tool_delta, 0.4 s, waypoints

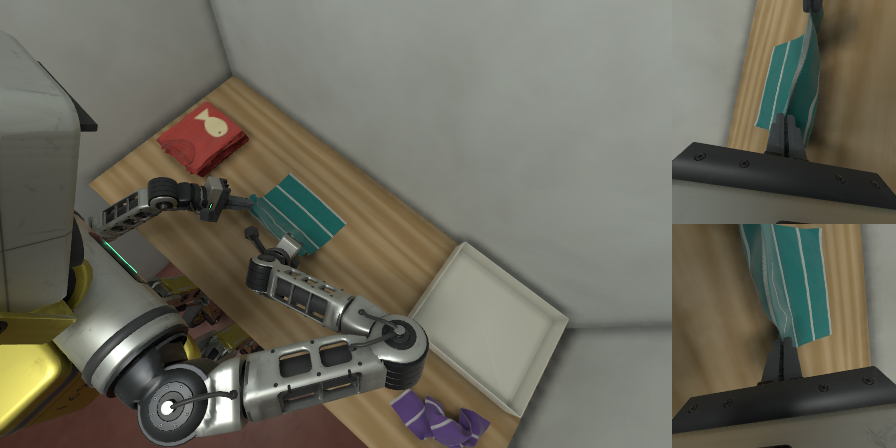R -60 779 216, 18 85 49, 58 -50 65, 2. L -184 779 337, 78 60 16, -46 73 -50, 2. Base. Camera 1653, 7 94 35, 100 -8 0

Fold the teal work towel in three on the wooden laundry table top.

R499479505502499501501 L501502501482496491502 B500500500
